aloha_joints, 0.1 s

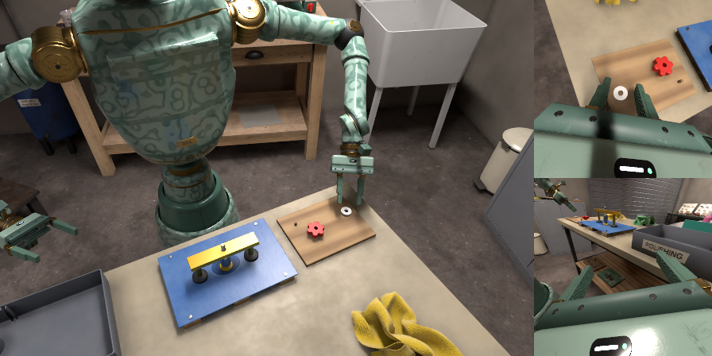R joints -1 78 -70 83 15 88 144, 267 -404 843, 71 70 -7, 69 -66 28, 110. L joints 57 75 -85 103 -115 18 -1, 490 351 864, 60 -37 -71, -52 -85 1, 42. Torso joints 351. Base. Camera 1001 -131 1586, -66 30 -69, 43 90 -2
[0.992, 1.313, -1.491, 1.798, -2.014, 0.308, -0.024, 0.38, -0.016, 1.366, -1.220, 1.449, 0.256, 1.537, 2.513, 1.00, 0.351, 0.000, 0.000, 0.000]

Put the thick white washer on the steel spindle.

[0.982, 1.304, -1.490, 1.789, -2.025, 0.299, -0.014, 0.38, -0.016, 1.366, -1.220, 1.449, 0.256, 1.536, 2.513, 1.00, 0.351, 0.000, 0.000, 0.000]
